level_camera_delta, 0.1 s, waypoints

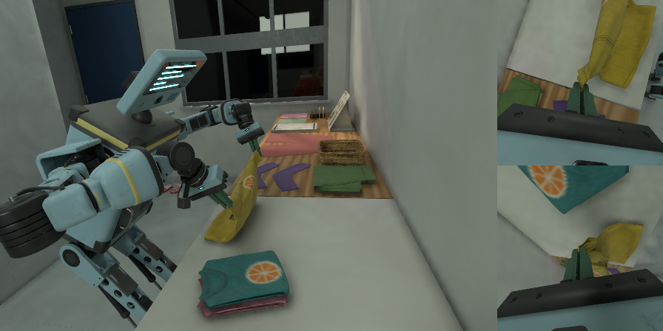R -87 362 777, 48 80 37, -87 40 29, 3. L 12 361 1233, 28 79 -54, -91 39 10, 4. Base. Camera 556, -2 31 95, 100 7 0

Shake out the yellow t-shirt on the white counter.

R539528492499500500500 L539528491501499499497 B500500500
